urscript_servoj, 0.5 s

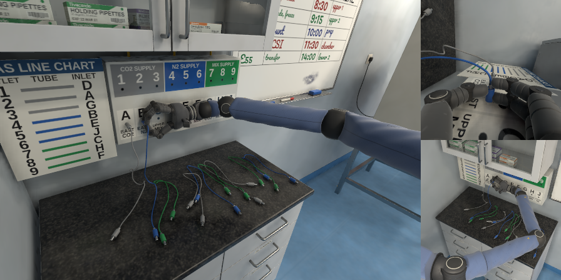R joints 75 50 -75 77 -15 39 69, 1034 -205 300, 39 92 -8, -3 10 99, 5, tips 0 -16 159, 15 10 160, -15 13 160. Torso joints 683. Base. Camera 412 258 644, 50 -73 -47, -80 -59 7
servoj([1.3161, 0.8682, -1.3176, 1.3453, -0.2699, 0.6784, 1.2094])
rq_move(247)
set_thumb([0.000, -0.016, 0.159])
set_index([0.015, 0.010, 0.160])
set_middle([-0.015, 0.013, 0.160])
set_torso([0.683])
set_base([0.000, 0.000, 0.0000])

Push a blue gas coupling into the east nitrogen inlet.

servoj([1.3156, 0.8724, -1.3157, 1.3499, -0.2707, 0.6757, 1.2091])
rq_move(217)
set_thumb([0.000, -0.024, 0.160])
set_index([0.015, 0.023, 0.160])
set_middle([-0.015, 0.022, 0.160])
set_base([0.000, 0.000, -0.0003])
